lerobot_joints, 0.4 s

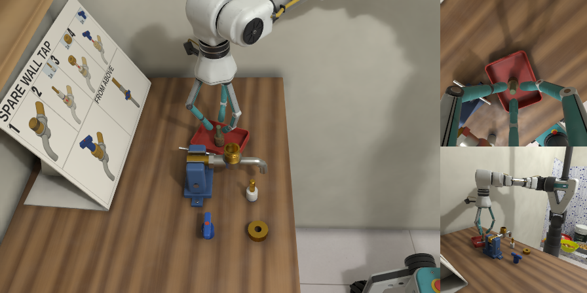R joints 96 34 -90 81 90 -91 -149, 703 -197 70, 0 0 -100, -96 -29 0, 25, tips 0 -19 200, 17 9 200, -16 10 199. Torso joints 287. Base. Camera 634 507 777, 6 -67 -74, -100 -5 -4
{"j1.pos": 95.8, "j2.pos": 33.6, "j3.pos": -89.7, "j4.pos": 81.3, "j5.pos": 89.8, "j6.pos": -90.7, "j7.pos": -149.2, "grip.pos": 14, "thumb_x.pos": 0.0, "thumb_y.pos": -19.3, "thumb_z.pos": 199.5, "index_x.pos": 16.5, "index_y.pos": 9.3, "index_z.pos": 199.5, "middle_x.pos": -16.3, "middle_y.pos": 9.6, "middle_z.pos": 199.3, "t1.pos": 287.1, "forward.pos": 0.0, "left.pos": 0.0, "turn_left.pos": 0.0}

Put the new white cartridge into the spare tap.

{"j1.pos": 102.6, "j2.pos": 31.4, "j3.pos": -89.9, "j4.pos": 86.2, "j5.pos": 92.2, "j6.pos": -96.2, "j7.pos": -133.9, "grip.pos": 15, "thumb_x.pos": 0.0, "thumb_y.pos": -18.9, "thumb_z.pos": 199.5, "index_x.pos": 16.7, "index_y.pos": 9.3, "index_z.pos": 199.5, "middle_x.pos": -16.4, "middle_y.pos": 9.6, "middle_z.pos": 199.2, "t1.pos": 287.1, "forward.pos": 0.0, "left.pos": 0.1, "turn_left.pos": 0.0}
